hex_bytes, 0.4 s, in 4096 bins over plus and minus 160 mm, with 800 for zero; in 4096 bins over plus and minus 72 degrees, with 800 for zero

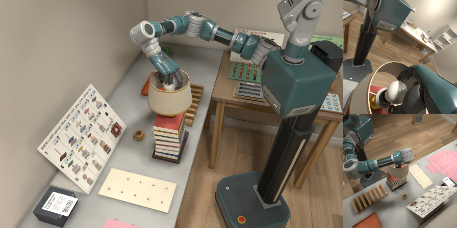R -16 660 868, 1 100 0, 82 -1 -57, 62, tips 15 8 125, 24 85 125, 6 85 126, -10 40 66, -22 39 60. Base. Camera 1054, -1 69 72, 100 1 0

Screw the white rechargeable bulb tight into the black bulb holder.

7FA7F47F87F77FB6385AC800800800800800800800800800800800800800800800800800800
